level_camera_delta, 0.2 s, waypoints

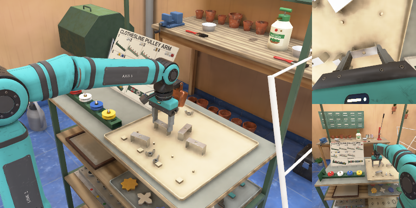R 36 629 951, 0 100 0, -70 0 71, 72. Camera 667, 1 49 87, 100 -2 0

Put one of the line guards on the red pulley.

R470489521500500500488
